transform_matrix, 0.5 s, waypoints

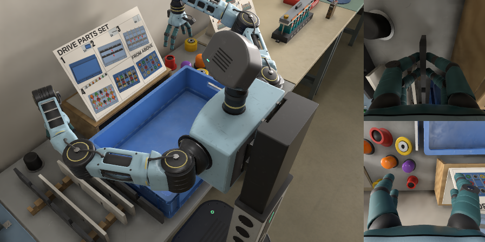R 546 -343 259, 0 0 -100, 0 100 0, 112, tips 19 -66 131, 19 66 131, -19 66 131, -19 -66 131. L 609 285 99, 0 0 -100, 0 -100 0, 3, tips 19 8 130, 19 -12 131, -19 -12 131, -19 8 131. Base. Camera -235 597 1021, 43 -53 -73, -78 -63 0
right matrix: -1.000 0.000 -0.002 0.546 0.000 1.000 -0.001 -0.343 0.002 -0.001 -1.000 0.259; gripper: 0.112; thumb: 0.019 -0.066 0.131; index: 0.019 0.066 0.131; middle: -0.019 0.066 0.131; ring: -0.019 -0.066 0.131
left matrix: 1.000 0.004 -0.001 0.609 0.004 -1.000 -0.002 0.285 -0.001 0.002 -1.000 0.099; gripper: 0.003; thumb: 0.019 0.008 0.130; index: 0.019 -0.012 0.131; middle: -0.019 -0.012 0.131; ring: -0.019 0.008 0.131
base: 0.000 0.000 0.000

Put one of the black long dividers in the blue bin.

left matrix: 1.000 0.004 -0.012 0.605 0.004 -1.000 -0.002 0.292 -0.012 0.002 -1.000 0.147; gripper: 0.000; thumb: 0.019 -0.013 0.118; index: 0.019 0.021 0.111; middle: -0.019 0.020 0.110; ring: -0.019 -0.021 0.111
